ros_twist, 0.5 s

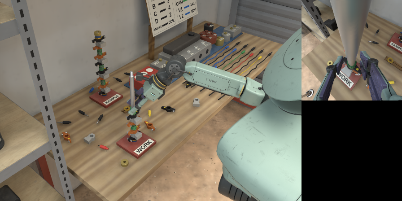R 771 -40 920, 42 49 -76, 76 -64 0, 42. Base. Camera -7 503 1674, 62 -50 -61, -63 -78 0

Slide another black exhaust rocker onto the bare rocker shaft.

twist: {linear: {x: -0.042, y: -0.104, z: 0.038}, angular: {x: -0.01, y: -0.01, z: 0.07}}
gripper: {position: 0.042}
cmd_vel: {linear: {x: 0.000, y: 0.000}, angular: {z: 0.000}}
